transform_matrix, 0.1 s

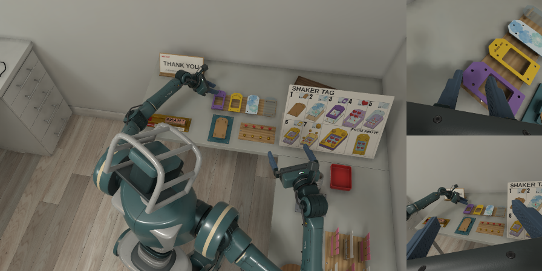R 363 -294 419, 71 68 -20, 69 -72 0, 110. L 715 211 64, 55 -45 -71, -64 -77 0, 36. Base. Camera -228 -405 1434, 42 32 -85, 53 -85 -6
right matrix: 0.144 0.692 0.707 0.363 0.141 -0.722 0.678 -0.294 0.980 0.002 -0.201 0.419; gripper: 0.110
left matrix: 0.544 -0.637 0.546 0.715 -0.449 -0.771 -0.452 0.211 0.709 0.001 -0.705 0.064; gripper: 0.036
base: 0.000 0.000 0.000

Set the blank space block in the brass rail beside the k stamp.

left matrix: 0.545 -0.637 0.546 0.715 -0.449 -0.771 -0.452 0.211 0.708 0.001 -0.706 0.064
base: 0.004 0.000 -0.007
